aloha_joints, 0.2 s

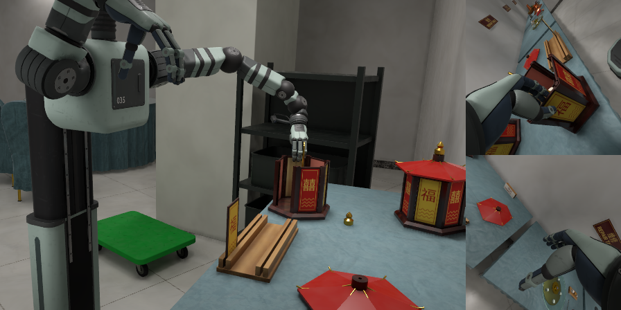R joints 157 -14 -68 113 -65 -21 -8, 428 -364 460, 0 0 -100, 100 0 0, 81, tips 13 -10 103, 18 89 104, 3 90 105, -11 90 102. L joints 114 62 26 63 20 -61 -129, 478 466 166, 2 -6 -100, -37 93 -6, 19, tips 12 -23 105, 18 -55 105, 3 -55 105, -11 -56 102. Torso joints 838. Base. Camera 783 -920 487, -35 91 -22, 93 37 4
[1.996, 1.085, 0.452, 1.098, 0.356, -1.069, -2.252, 0.24, 0.012, -0.023, 0.105, 0.018, -0.055, 0.105, 0.003, -0.055, 0.105, -0.011, -0.056, 0.102, 2.741, -0.244, -1.181, 1.971, -1.140, -0.370, -0.136, 1.00, 0.013, -0.010, 0.103, 0.018, 0.089, 0.104, 0.003, 0.090, 0.105, -0.011, 0.090, 0.102, 0.838, 0.000, 0.000, 0.000]

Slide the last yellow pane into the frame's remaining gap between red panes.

[2.190, 1.093, 0.372, 1.198, 0.456, -1.037, -2.239, 0.24, 0.012, -0.023, 0.105, 0.018, -0.055, 0.105, 0.003, -0.054, 0.105, -0.011, -0.055, 0.102, 2.742, -0.243, -1.182, 1.972, -1.141, -0.371, -0.138, 1.00, 0.013, -0.010, 0.103, 0.018, 0.089, 0.104, 0.003, 0.090, 0.105, -0.011, 0.090, 0.102, 0.838, 0.000, 0.000, 0.000]
